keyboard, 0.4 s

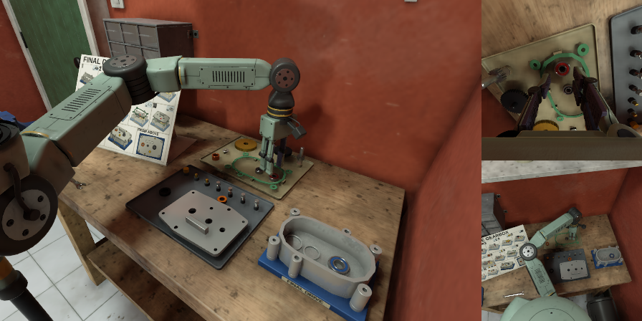R 108 380 584, 1 100 -1, -80 0 -60, 40. Base. Camera 432, 2 54 84, 100 -4 0

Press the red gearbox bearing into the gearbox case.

> a1 f8
